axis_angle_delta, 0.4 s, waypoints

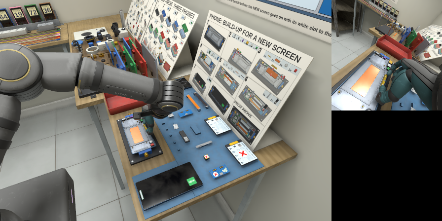R 432 240 23, -26 -4 -96, 8 100 -6, 19, tips 13 16 91, 14 59 92, 5 36 58. Base. Camera 336 -221 508, 26 70 -66, 92 -39 -5

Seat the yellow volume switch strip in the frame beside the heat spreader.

position: 0.1 0.2 -0.1; gripper: 1.6; thumb: 0.0 0.1 -0.1; index: 0.0 -0.3 -0.1; middle: 0.0 0.0 0.0
base: 0.0 0.0 0.0
